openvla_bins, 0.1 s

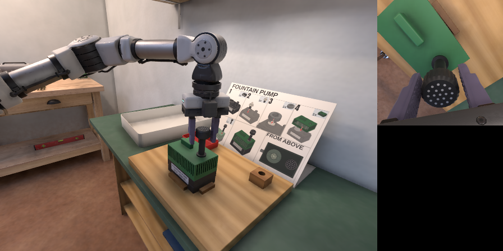R 38 35 492, -4 92 40, 98 -5 21, 49. Base. Camera 1259, 4 -92 -39

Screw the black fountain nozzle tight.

128 128 128 128 127 128 20 128 128 128
